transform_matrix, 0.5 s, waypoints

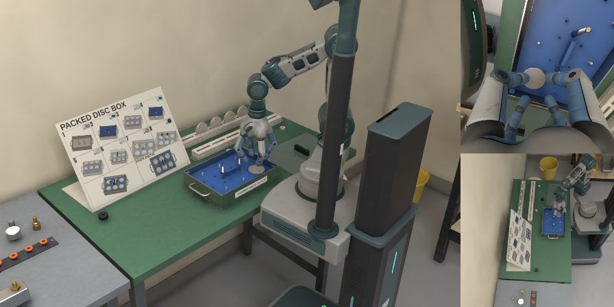R 322 5 89, 0 1 -100, 86 -51 -1, 49, tips 0 -33 158, 34 0 158, 0 35 158, -35 0 158. Base. Camera -650 1221 1022, 57 -64 -51, -74 -67 0
matrix: 0.508 0.862 -0.005 0.322 0.861 -0.508 0.010 0.005 0.006 -0.010 -1.000 0.089; gripper: 0.049; thumb: 0.000 -0.033 0.158; index: 0.034 0.000 0.158; middle: 0.000 0.035 0.158; ring: -0.035 0.000 0.158
base: 0.000 0.000 0.000

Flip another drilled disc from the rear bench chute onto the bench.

matrix: 0.653 0.757 -0.005 0.499 0.757 -0.653 0.008 -0.037 0.002 -0.009 -1.000 0.111; gripper: 0.047; thumb: 0.000 -0.033 0.157; middle: 0.000 0.033 0.158; ring: -0.034 0.000 0.158
